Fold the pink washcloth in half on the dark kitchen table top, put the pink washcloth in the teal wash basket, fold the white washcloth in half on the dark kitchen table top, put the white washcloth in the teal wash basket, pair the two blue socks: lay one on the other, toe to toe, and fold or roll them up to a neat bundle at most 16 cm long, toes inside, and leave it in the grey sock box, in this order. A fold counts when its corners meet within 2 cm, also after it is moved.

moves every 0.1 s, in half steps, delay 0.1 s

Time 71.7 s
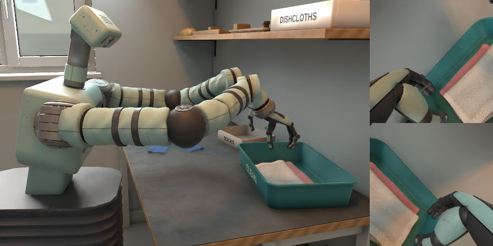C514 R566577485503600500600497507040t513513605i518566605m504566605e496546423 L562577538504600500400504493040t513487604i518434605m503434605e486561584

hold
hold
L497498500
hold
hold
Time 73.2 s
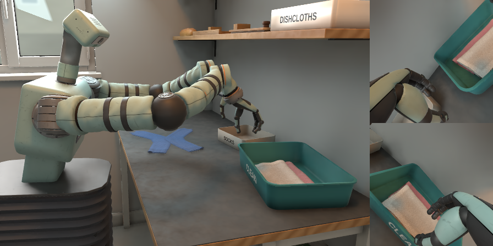C514 R548575521500600500599500513040t513513605i518566605m504566605e485545455 L541575573500600500401500487040t513487604i518434605m503434605e465560616

B470560520
B470560520
B470558519
B471556518
B473553517
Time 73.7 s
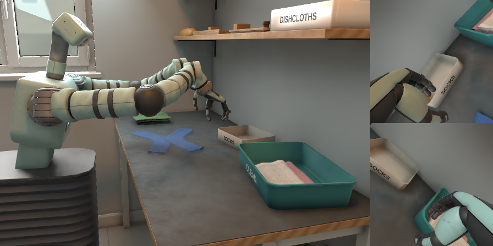C514 R524575568500600500598500521040t513513605i518566605m504566605e465545500 L513575619500600500402500479040t513487604i518434605m503434605e431560658

B476547516
B480541514
B483534511
B487527508
B491518506
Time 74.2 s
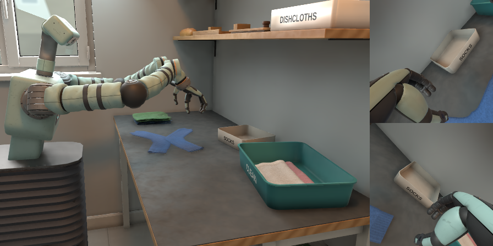C514 R506575597500600500597500526040t513513605i518566605m504566605e453545524 L493575648500600500403500474040t513487604i518434605m503434605e412560680

B495510503
hold
hold
hold
hold
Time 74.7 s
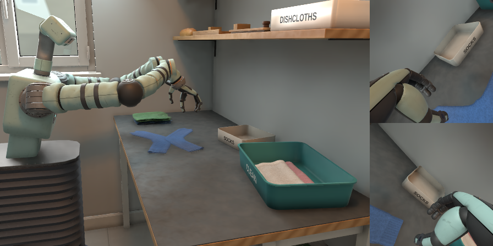C514 R504575601500600500596500527040t513513605i518566605m504566605e451545527 L490575651500600500404500473040t513487604i518434605m503434605e409560683

hold
hold
hold
hold
R500512503t500503500i500497500m500498500 L502512510500504500500t500497500i500503500m500503500
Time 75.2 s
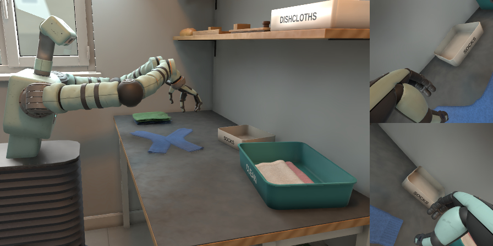C514 R504575601500600500596500527040t513513605i518566605m504566605e451545527 L490575651500600500404500473040t513487604i518434605m503434605e409560683

R502530507500502500500t500505500i500495500m500496500 L508530525500508500500m500501500
R504552514i500495500m500496500 L515552544500512500500t501486498i500509499m500505499
R507568519500504500500t500503499i500498500m500499500 L520568557500516500500t500497500i500503500m500504500
R511576520t500511498i500493499m500497500 L523576562500520500500t500490498i500507499m500505499
R510580519501504498500t500502500i500498500m500500501 L523578565500520500500t499504500i500498500m500501500
